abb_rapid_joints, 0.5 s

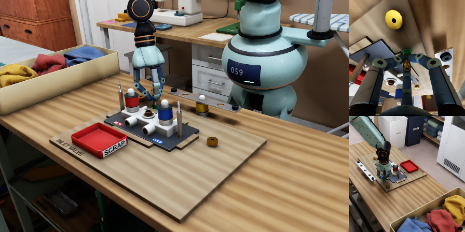R joints 11 34 105 30 33 -163, 488 -42 52, 10 23 -97, -60 79 12, 7, tips 0 -11 146, 11 6 146, -10 6 147. Torso joints 270. Base. Camera 1068 603 436, -64 -62 -46, -68 73 -4
MoveAbsJ [11.5,34.4,104.9,29.7,33.0,-162.7], vmax, fine, tool0;
g_MoveTo 7.4;
Set_thumb [0.0,-11.3,146.3];
Set_index [11.2,6.1,146.3];
Set_middle [-9.6,5.6,146.7];
Set_torso [269.7];
Set_base [0.0,0.0,0.0];

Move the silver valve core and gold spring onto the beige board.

MoveAbsJ [4.2,36.0,100.7,1.7,35.0,-131.8], vmax, fine, tool0;
g_MoveTo 0.0;
Set_thumb [0.0,-4.9,143.4];
Set_index [3.3,2.1,142.5];
Set_middle [-1.3,0.1,141.9];
